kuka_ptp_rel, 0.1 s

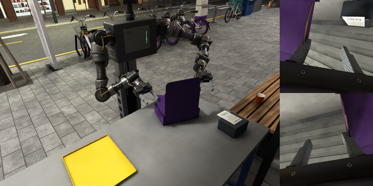R joints 16 17 -59 129 81 -55 -29, 522 -162 190, 92 4 -38, -5 100 -1, 68. L joints 59 51 -88 108 2 -24 71, 625 186 189, 75 -54 -38, 58 81 1, 68. Torso joints 787. Base. Camera 1250 -659 747, -75 43 -50, 53 84 -7

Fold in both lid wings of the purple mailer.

R: PTP_REL {A1 3.75, A2 6.90, A3 -3.77, A4 -0.07, A5 -11.42, A6 -1.35, A7 15.74}
R: GRIP(68.4)
L: PTP_REL {A1 0.85, A2 -0.14, A3 -0.05, A4 -1.98, A5 -1.73, A6 4.97, A7 -0.31}
L: GRIP(68.4)
